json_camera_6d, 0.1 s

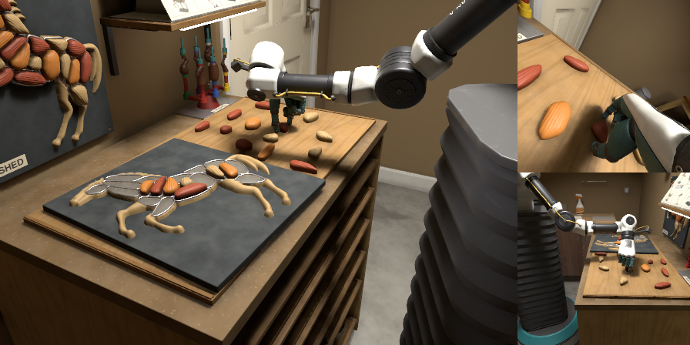R 67 -131 1175, 1 88 48, 56 -40 72, 32, tips 15 15 124, 15 79 125, 6 43 74, -10 40 66, -22 39 60. Base. Camera 471, -1 -88 -47
{"arm": {"position": [0.067, -0.131, 1.175], "rotation": [-0.827, -0.258, 0.499, 0.562, -0.400, 0.724], "gripper": 0.032, "thumb": [0.015, 0.015, 0.124], "index": [0.015, 0.079, 0.125], "middle": [0.006, 0.043, 0.074], "ring": [-0.010, 0.040, 0.066], "little": [-0.022, 0.039, 0.060]}, "base": [0.000, 0.000, 0.000]}

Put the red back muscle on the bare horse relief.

{"arm": {"position": [0.068, -0.132, 1.174], "rotation": [-0.827, -0.258, 0.499, 0.562, -0.400, 0.724], "gripper": 0.032, "thumb": [0.015, 0.014, 0.124], "index": [0.015, 0.079, 0.125], "middle": [0.006, 0.043, 0.074], "ring": [-0.010, 0.040, 0.066], "little": [-0.021, 0.039, 0.060]}, "base": [0.000, 0.000, 0.000]}
